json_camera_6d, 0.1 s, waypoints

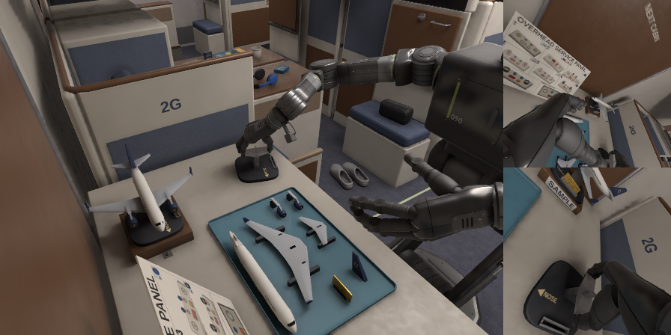R 15 -52 1101, 1 55 83, -99 10 -6, 70, tips 14 4 124, 24 88 126, 7 90 126, -10 43 56, -22 42 50. L 204 22 502, -47 -38 80, 79 -59 18, 96, tips 15 12 123, 21 -106 124, 4 -106 125, -13 -107 122, -28 -104 102. Base. Camera 694, -3 -80 -60
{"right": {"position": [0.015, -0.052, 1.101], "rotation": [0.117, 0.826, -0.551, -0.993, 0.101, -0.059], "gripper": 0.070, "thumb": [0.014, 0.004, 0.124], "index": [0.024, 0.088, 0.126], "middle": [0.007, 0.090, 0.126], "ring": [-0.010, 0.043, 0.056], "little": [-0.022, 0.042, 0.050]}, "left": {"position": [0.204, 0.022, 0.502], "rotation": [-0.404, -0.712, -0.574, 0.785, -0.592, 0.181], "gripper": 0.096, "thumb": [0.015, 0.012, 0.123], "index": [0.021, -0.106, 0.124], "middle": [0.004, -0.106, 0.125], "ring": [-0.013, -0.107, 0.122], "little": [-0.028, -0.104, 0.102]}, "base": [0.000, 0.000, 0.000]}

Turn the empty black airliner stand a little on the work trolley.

{"right": {"position": [0.015, -0.053, 1.098], "rotation": [0.084, 0.827, -0.555, -0.996, 0.075, -0.040], "gripper": 0.055, "thumb": [0.023, 0.037, 0.120], "index": [0.023, 0.074, 0.126], "middle": [0.006, 0.074, 0.123], "ring": [-0.010, 0.043, 0.056], "little": [-0.022, 0.041, 0.051]}, "left": {"position": [0.204, 0.023, 0.502], "rotation": [-0.402, -0.712, -0.576, 0.785, -0.591, 0.183], "gripper": 0.096, "thumb": [0.015, 0.012, 0.123], "index": [0.021, -0.106, 0.124], "middle": [0.004, -0.106, 0.125], "ring": [-0.013, -0.107, 0.122], "little": [-0.028, -0.104, 0.102]}, "base": [0.000, 0.000, 0.000]}
